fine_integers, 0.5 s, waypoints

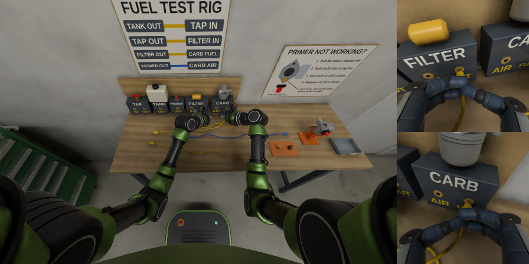R 680 -166 913, 82 13 -56, 28 -94 19, 0, tips 0 -5 129, 12 2 129, -12 10 132. L 676 -22 914, 86 -5 -50, -18 -96 -21, 0, tips 0 5 129, 12 -2 129, -12 -9 132. Base. Head 0 56. Camera 102 -1 1558, 56 0 -83, 0 -100 0
67973,-16580,91272,26854,5404,14638,0,0,-485,12875,1151,245,12937,-1151,989,13190,67614,-2197,91359,-26181,3938,-15147,0,0,521,12859,1152,-200,12940,-1151,-934,13235,0,0,0,16,9784

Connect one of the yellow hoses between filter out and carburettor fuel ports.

68483,-16625,91300,26839,5394,14648,0,0,764,11902,1152,-588,12400,-1152,-506,12375,68057,-2174,91370,-26182,3926,-15145,0,0,-741,11985,1152,620,12432,-1152,505,12378,-12,-1,-1,23,9784
